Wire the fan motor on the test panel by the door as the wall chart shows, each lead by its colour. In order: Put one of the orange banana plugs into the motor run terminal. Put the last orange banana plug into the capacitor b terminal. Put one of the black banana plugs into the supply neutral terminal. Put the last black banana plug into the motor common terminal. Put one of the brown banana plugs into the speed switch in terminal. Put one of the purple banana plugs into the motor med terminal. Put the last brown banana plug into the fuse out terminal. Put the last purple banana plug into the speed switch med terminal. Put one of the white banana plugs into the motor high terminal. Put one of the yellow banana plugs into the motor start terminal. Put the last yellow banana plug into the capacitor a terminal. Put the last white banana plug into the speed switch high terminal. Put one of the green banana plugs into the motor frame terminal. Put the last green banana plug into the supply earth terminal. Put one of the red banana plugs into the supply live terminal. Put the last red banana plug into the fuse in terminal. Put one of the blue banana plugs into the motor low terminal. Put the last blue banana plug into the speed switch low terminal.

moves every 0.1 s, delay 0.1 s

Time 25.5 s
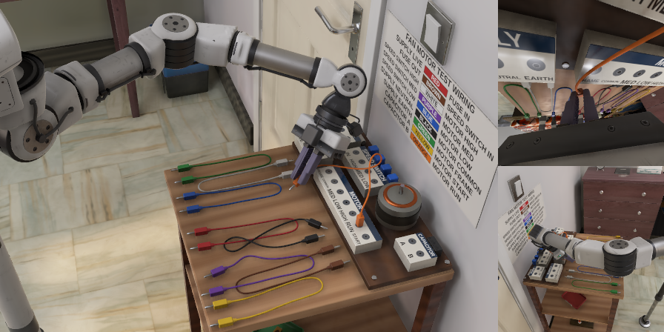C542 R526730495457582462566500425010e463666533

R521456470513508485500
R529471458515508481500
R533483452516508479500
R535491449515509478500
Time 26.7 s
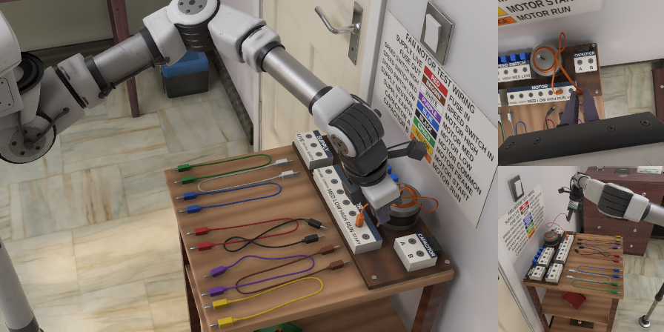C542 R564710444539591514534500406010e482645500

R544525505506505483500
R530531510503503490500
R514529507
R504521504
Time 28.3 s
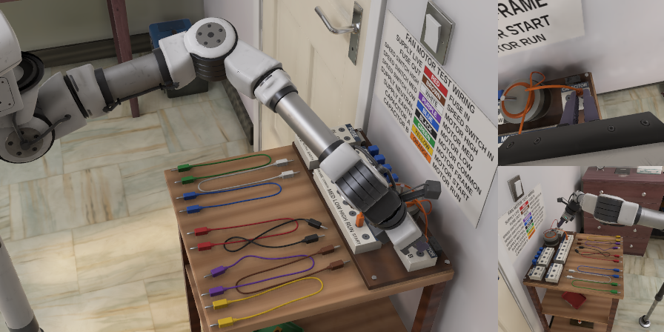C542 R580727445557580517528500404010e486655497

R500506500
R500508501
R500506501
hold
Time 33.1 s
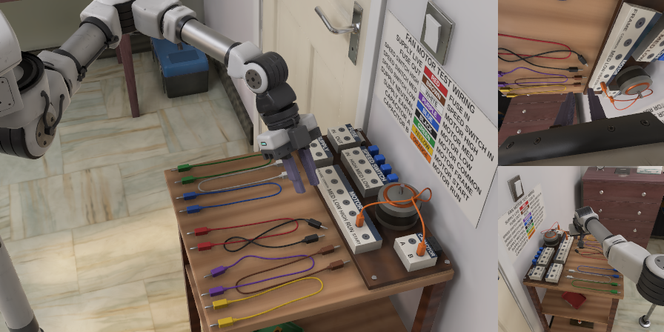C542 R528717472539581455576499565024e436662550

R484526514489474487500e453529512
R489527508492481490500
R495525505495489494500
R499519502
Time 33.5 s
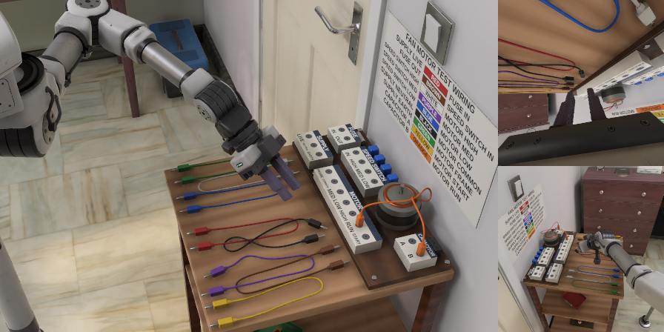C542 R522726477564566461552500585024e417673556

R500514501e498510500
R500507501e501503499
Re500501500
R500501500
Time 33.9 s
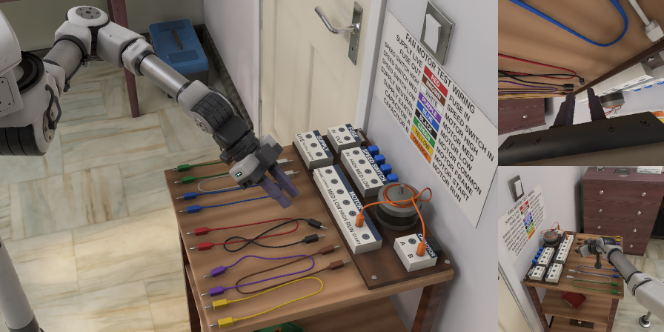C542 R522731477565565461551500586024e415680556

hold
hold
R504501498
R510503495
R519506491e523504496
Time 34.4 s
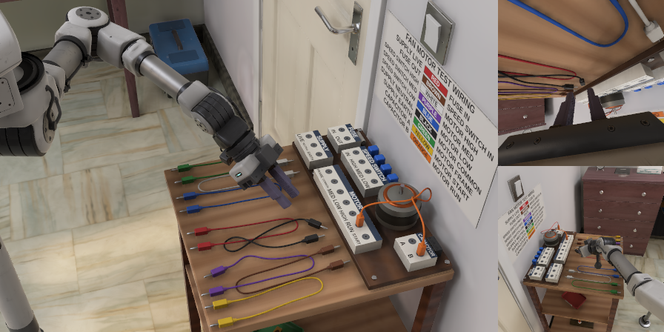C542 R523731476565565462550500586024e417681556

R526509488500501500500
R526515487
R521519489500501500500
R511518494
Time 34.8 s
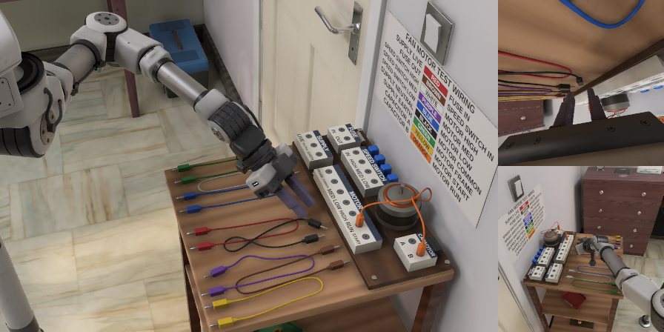C542 R531735472565565461551500586024e426683554

R504514498
R500509500
R500506501
hold
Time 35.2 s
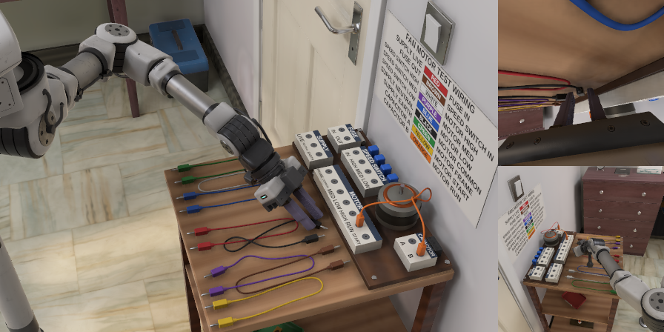C542 R534741471565565461552500586024e429688552

hold
R500501500
R500501500500500500476
hold
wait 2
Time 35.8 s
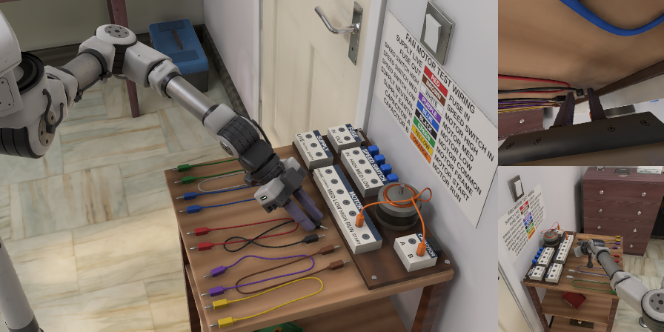C542 R534741471565565461552500586023e428689552

hold
hold
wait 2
R500491500
R500480500501502501500
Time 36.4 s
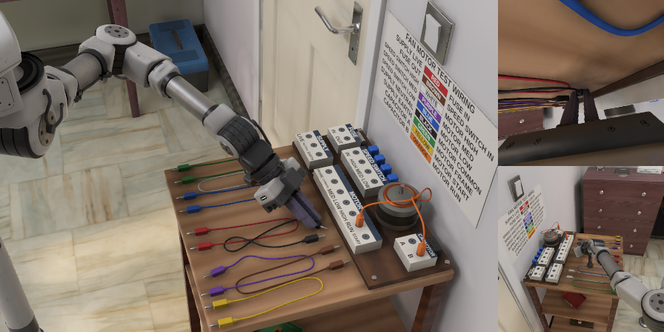C542 R534741471565565461552500586010e428689552

R501467502503508504500
R503459505505514508500
R505459509509520511500
R505464513512526513500e522479491
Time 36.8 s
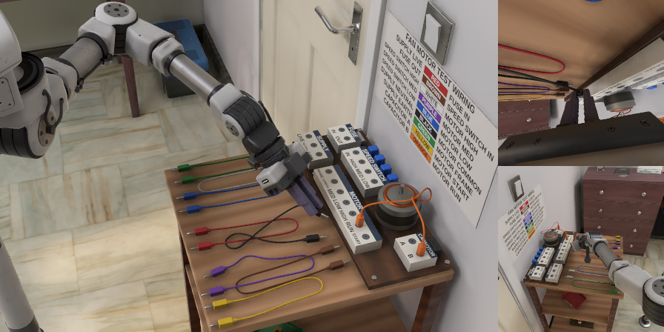C542 R534731472557570458559500580010e432672553

R504470517514531514500e527499489
R503476522516534514500e533495485
R504480526520535512500e539480479
R504487527522536510500e539480476
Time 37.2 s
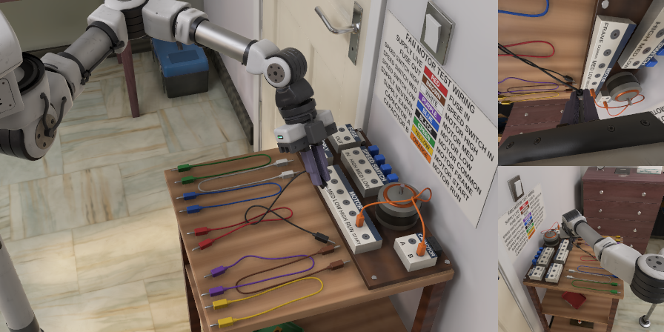C542 R537718479527586456586500551010e442664548

R504492529524536507500
R504495530525535504500
R503497529525535501500
R503498528525535498500
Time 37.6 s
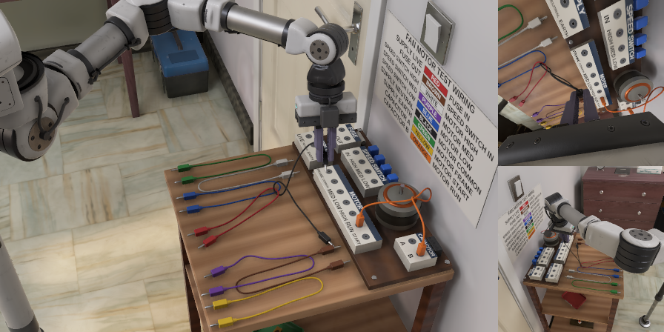C542 R538713490501598479600500505010e455655538

R502498527525535495500
R500497527524535492500
R498498526522535490500
R498498527520535487500
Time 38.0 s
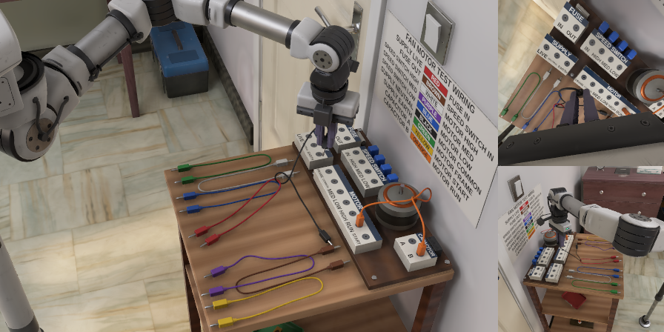C542 R539712502508599515588500452010e454646536

R497499527518535485500
R495500527516535483500
R494505529514534481500
R494512532511532481500
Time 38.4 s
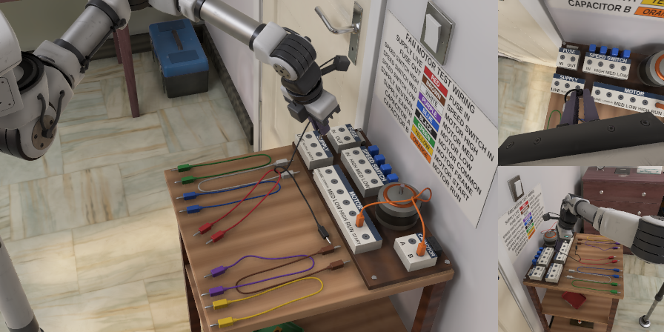C542 R538712511535590526560500420010e442644543

R494520529508525484500
R496524520504514491500
R498523509
R501517503
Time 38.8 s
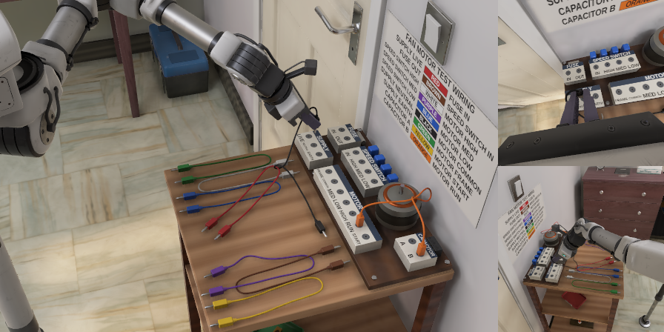C542 R536719522561577519529501404010e424651552

R501510501500500500500
R500504501
hold
hold
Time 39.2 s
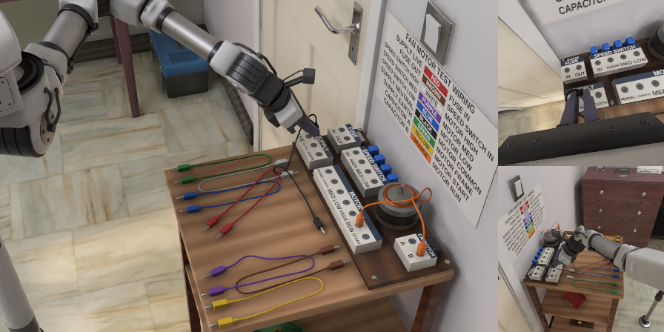C542 R536723523561577518528501404010e424654553

hold
hold
hold
hold
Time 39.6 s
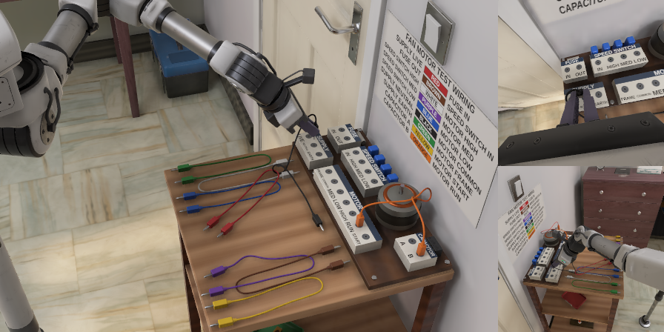C542 R536723523561577518528501404010e424654553

hold
hold
hold
hold
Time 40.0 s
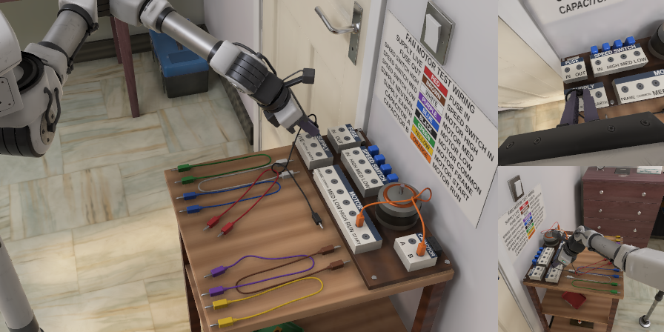C542 R536723523561577518528501404010e424654553

hold
hold
R500504498
R499508497
R499509498
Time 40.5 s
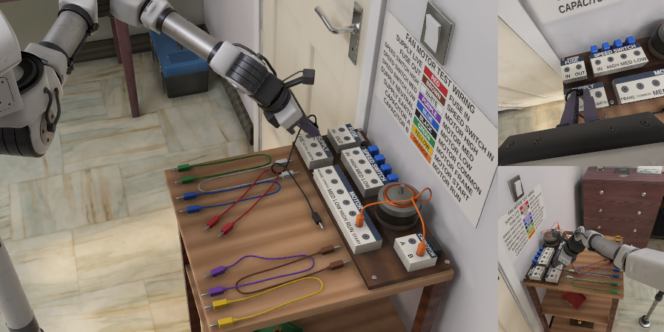C542 R536725522561577518528501404010e424655553

R499507500499500500500
R500505500
R500505500
R501506500
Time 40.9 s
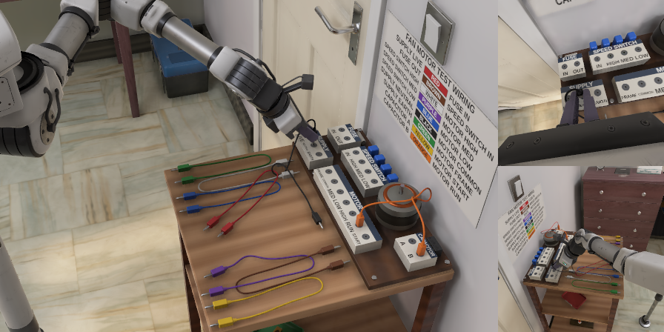C542 R536727522561577518528500404010e424656553

R500508500
hold
hold
hold
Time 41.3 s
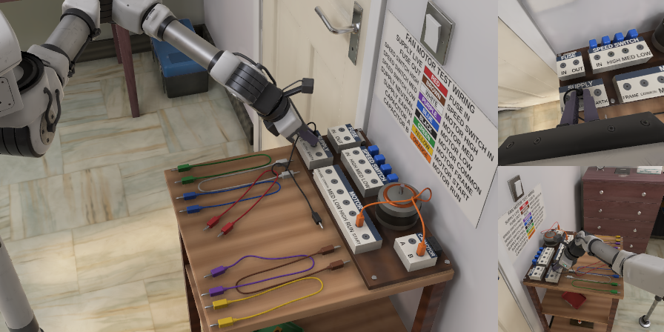C542 R536729522561577518528500404010e425658553

R500505500
R500509500
R500512500500500501500
R500512500
R500511500500500502500
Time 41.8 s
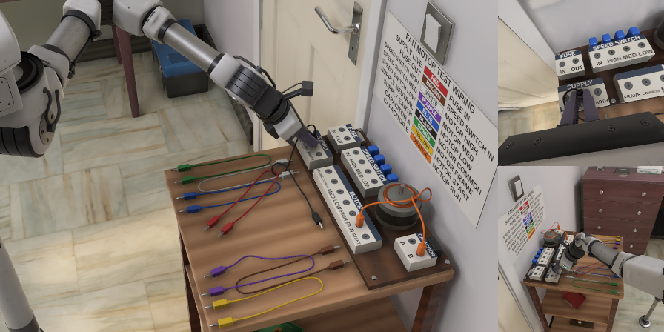C542 R536731522562577518528500404010e425659554

hold
hold
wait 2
R500506500
R500502500499500501510
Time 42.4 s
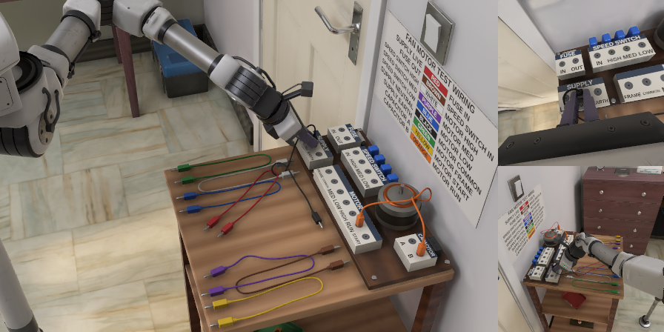C542 R536731522562577518528500404010e425659554

R500501500500500501507
hold
hold
hold
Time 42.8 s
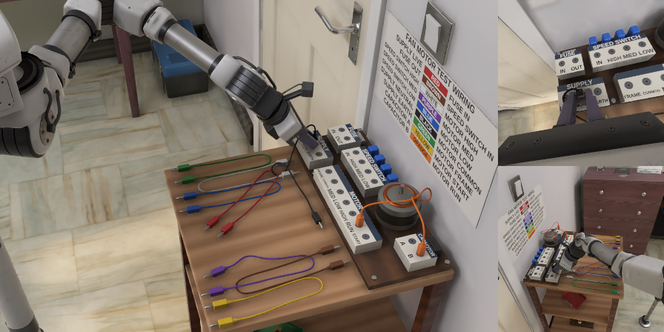C542 R536731522561577518528501404019e425659554

hold
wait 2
R495494499
R489486496
R480475488499497502500
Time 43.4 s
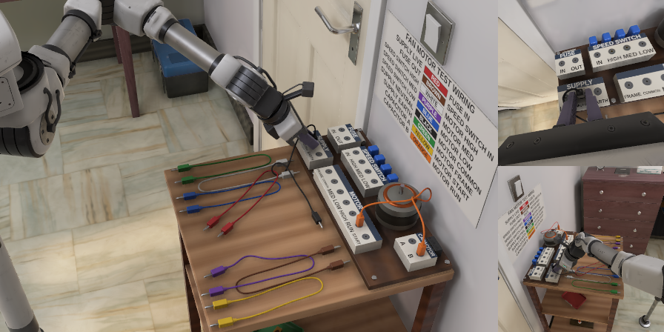C542 R535730522561577518528501404017e424657554

R476469479497492506500
R480473475493483514500
R488481473489474520507
R495489472486469523500
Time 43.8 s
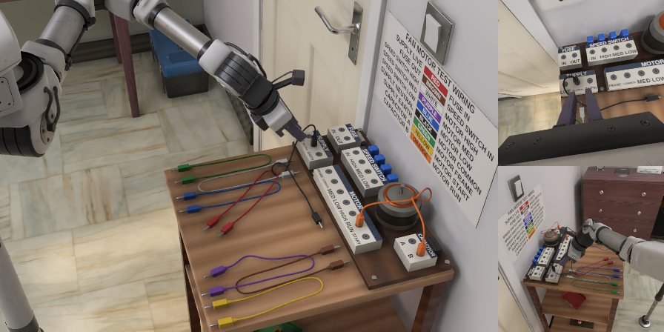C542 R527720516552583521538500408017e424648551

R498493471483468523500
R501496472480468521500
R504498472478467518500
R506501473477467515500
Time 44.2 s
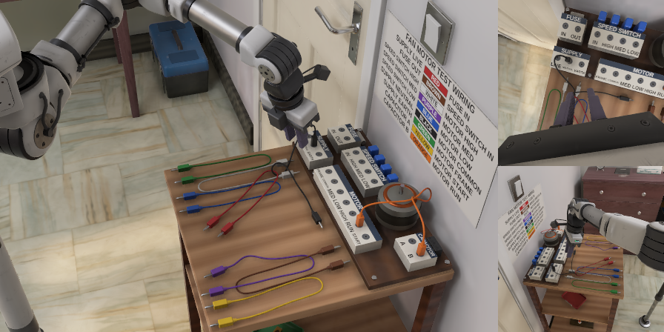C542 R526716505515598516574500432024e442645544

R506503474476468513500
R506507477474468510500
R506510479473468507500
R506514483472468503500
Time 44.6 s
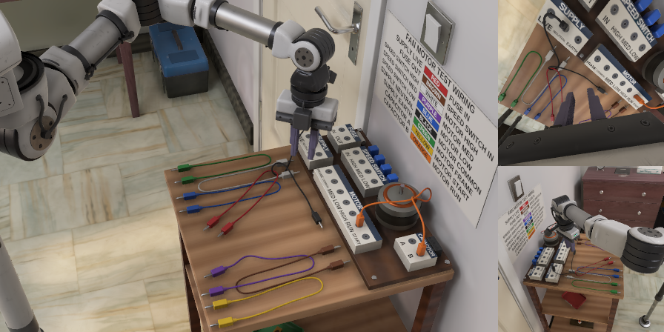C542 R528718493495598481597500477024e449658543

R505517486473469500500
R504523491475471497500
R503526494479476496500
R502524498487485497500
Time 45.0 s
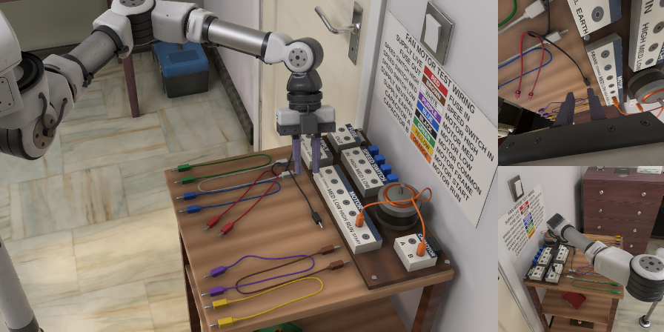C542 R530724488507587451599500515024e442670548

R501518499
R500509499
hold
hold
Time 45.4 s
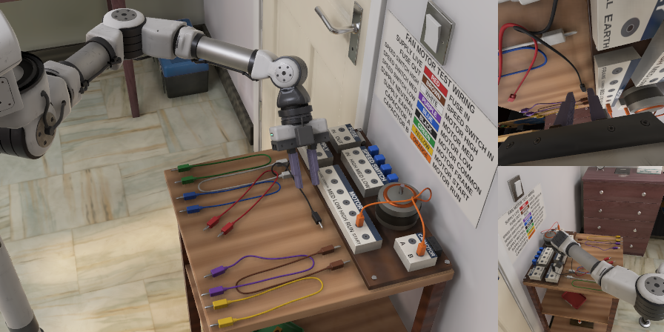C542 R531732488516580443596501528024e436679551

hold
hold
R501502496
R504503490499499500500
R507506480498497499500
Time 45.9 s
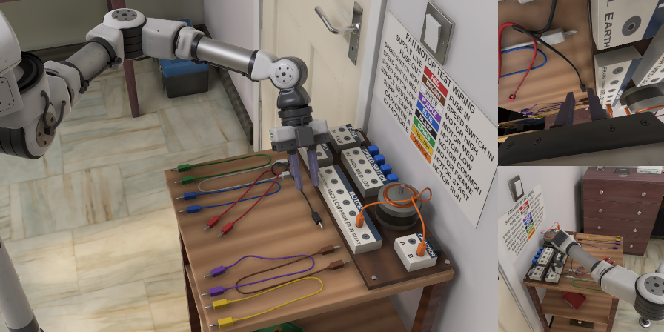C542 R531732486516580442596500528024e437679550

R510509474496495499500
R509515473496495498500
R508518478496496499500
R505518488
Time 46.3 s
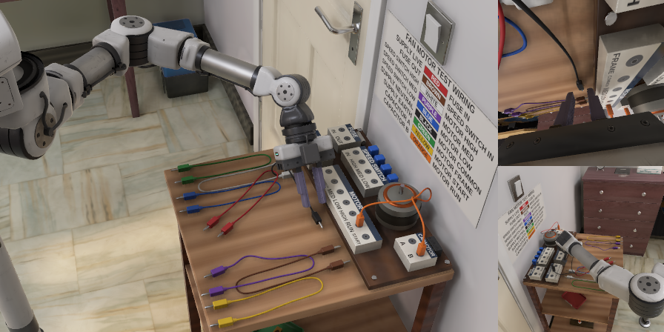C542 R534737476521577440594500533024e440683548

R502514496499499500500
R500510500
R500506500
hold
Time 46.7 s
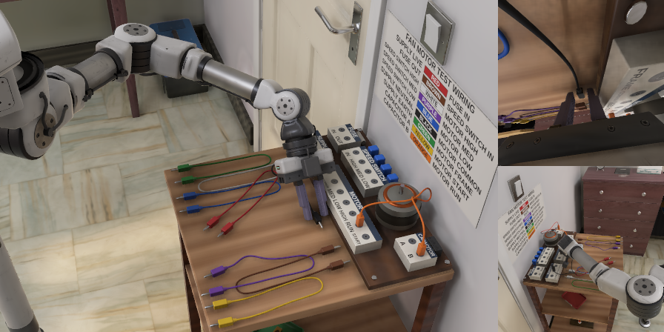C542 R535742475522576439594501534024e441686548

hold
hold
R500501500500500500476
hold
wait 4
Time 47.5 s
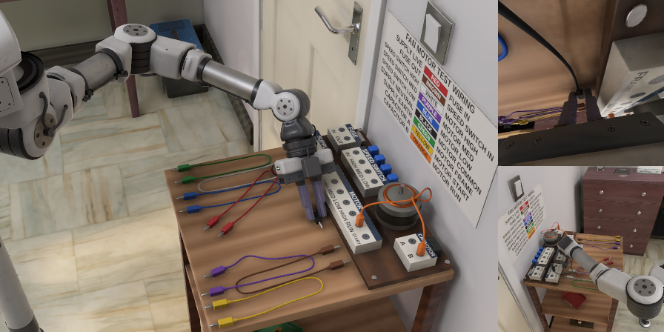C542 R535742475522576439594500534011e441686548

hold
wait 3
R500493500
R500483500501501500500
R502469500507508502500
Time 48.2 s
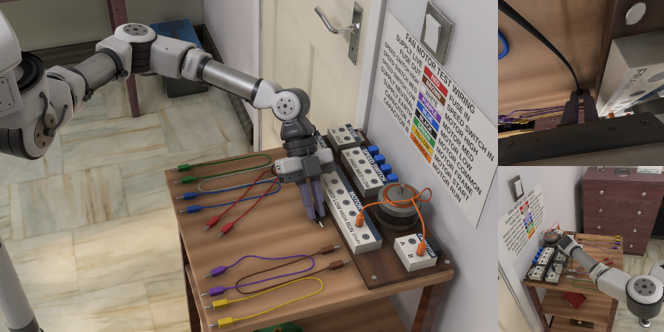C542 R535740475522576439594501534010e441686548

R503462500514516504500
R506463501521523505500
R507468502526527504500
R508472503528528502500
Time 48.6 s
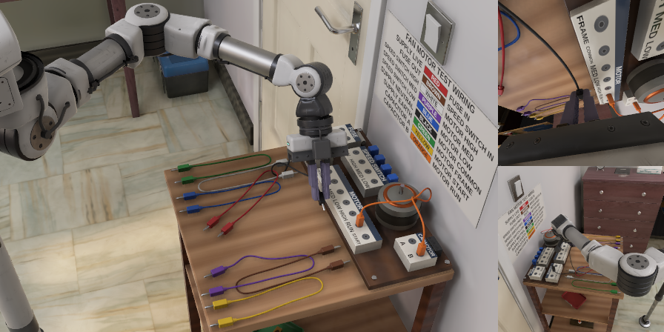C542 R537725476503590457600500507010e454667541

R509474504528529499500
R509477507528529496500
R509480509528529493500
R508484512527529490500
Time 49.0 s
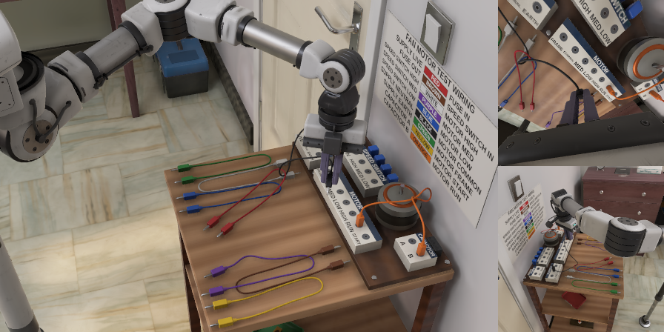C542 R540717478497599490596500472010e464655531

R507488513526529488500
R506492514524529486500e492480499
R505495514523529483500e487492509
R504498515520529481500e480497517
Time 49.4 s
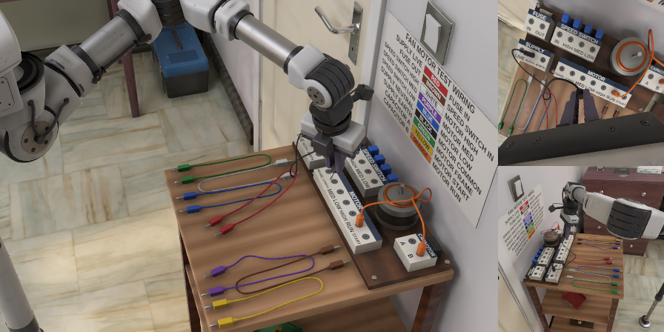C542 R543712483518596522577500436010e464644526

R503501515518529479500e474509526
R502504516516529477500e467513531
R502509516514528476500e463517533
R501517515510522480500
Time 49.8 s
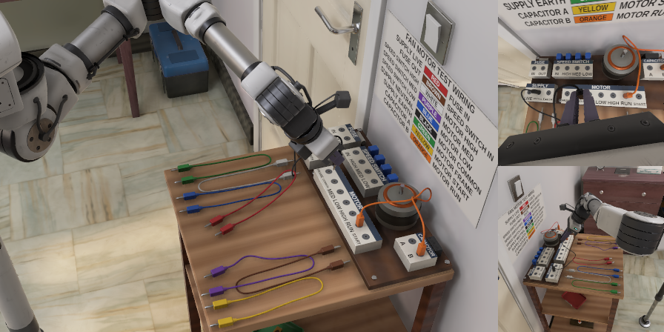C542 R544714490560575527541500409010e451647539

R501525513506515486500
R501524508502508493500
R501518504
R500509500
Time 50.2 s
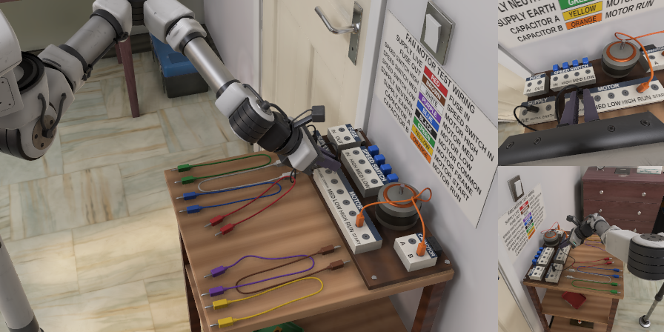C542 R545722493572566521528500404010e445654544

hold
hold
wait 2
R500504501
R500507501
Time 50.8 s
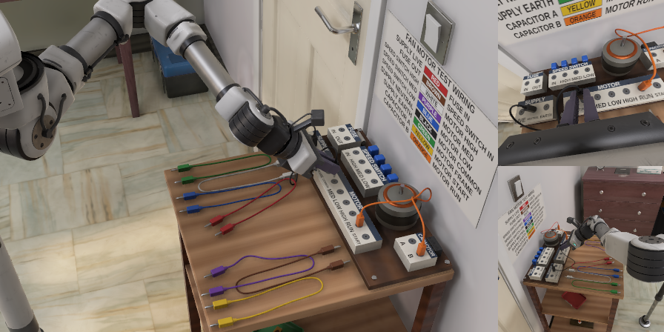C542 R544723493572566521528500404010e446655545

R500509501
R500507500
R500506500
R500505500
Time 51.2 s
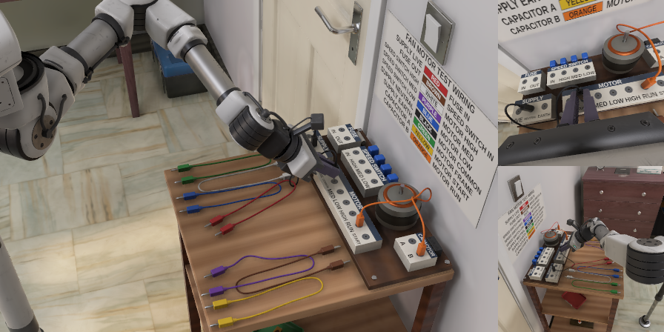C542 R544726493572566521528500404010e446657545

R500506500
R500509500
R499508500500500501500
R499504500
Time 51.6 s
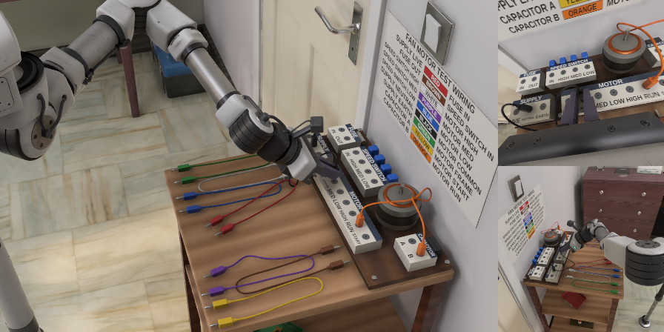C542 R545728493573565521528500404010e446659545

hold
hold
R499505500
R500509500
R500512500
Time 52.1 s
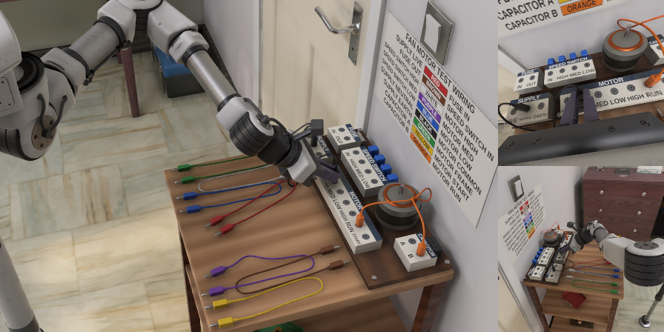C542 R545729493573565521528500404010e447660545

R500512500500500502500
R500511500
hold
hold
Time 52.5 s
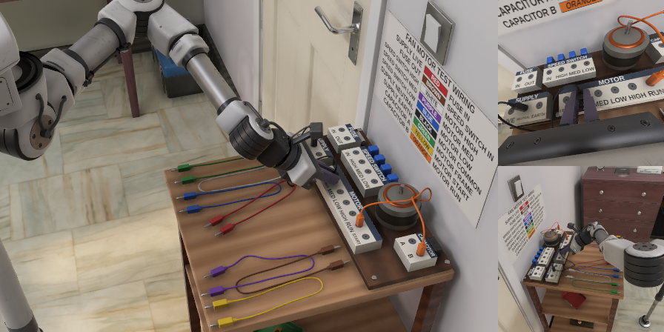C542 R545730493573565521528501404010e447661545

hold
R500511501499500503500
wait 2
R500506500500500502500
R500502500500500501510
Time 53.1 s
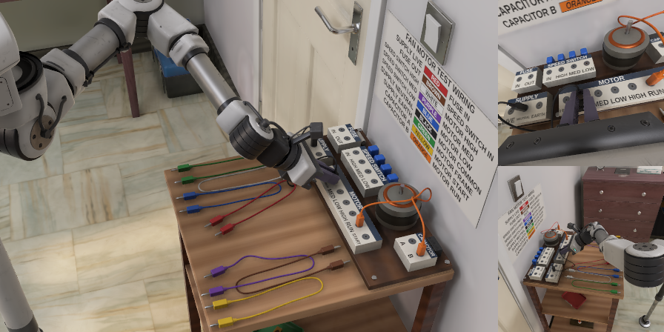C542 R545730493573565521528501404010e447661545

R500501500500500501507
hold
hold
hold
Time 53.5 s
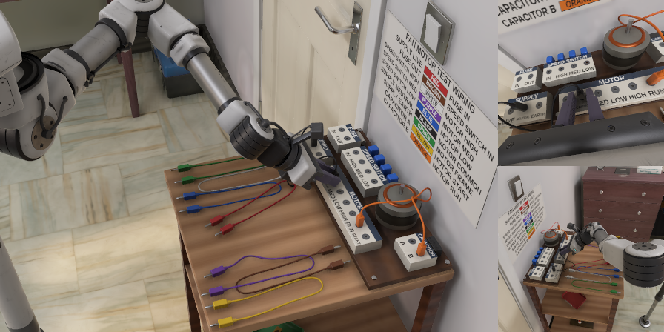C542 R545731493573565521528501404018e447660545

hold
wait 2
R495494499
R489487496500499500500
R479477488499497501500
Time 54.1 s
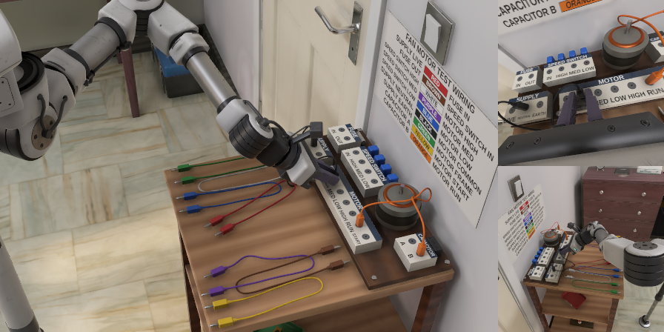C542 R544729493572566521528501404017e447660545

R474472481498492504500
R476475479495482509500
R483483479492472514507
R489490479489465517500
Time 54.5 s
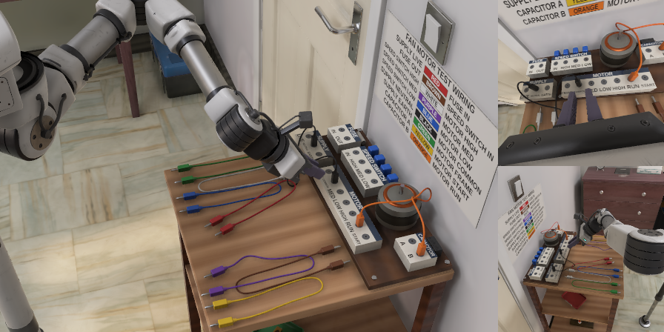C542 R535719487563572530543499410017e448652542

R492493479487463517500
R493495480485464515500
R494496481484464513500e526514480
R496497481483464510500e520517485
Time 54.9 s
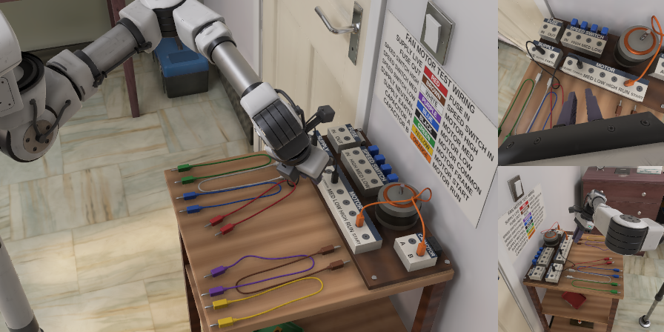C542 R531717479528588538581500441017e463653531

R497499481481464508500e513509489
R498499481480464505500e505501495
R499499482480464503500
R499499482480465500500
